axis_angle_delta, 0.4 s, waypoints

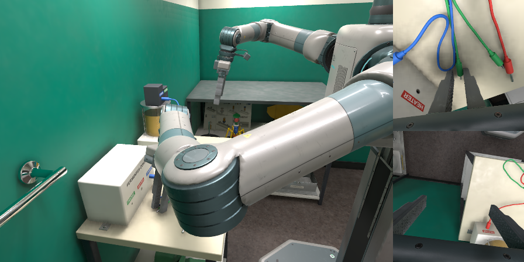R 514 -282 183, 17 1 -99, -5 100 0, 128. L 595 265 16, 15 28 -95, -94 34 -4, 20. Camera 350 751 490, 23 -88 -41, -97 -24 -3

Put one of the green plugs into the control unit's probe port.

right position: 0.0 0.0 0.0
left position: -0.2 -0.6 -0.1; rotation: -0.70 0.71 0.08 0.5; gripper: 0.0
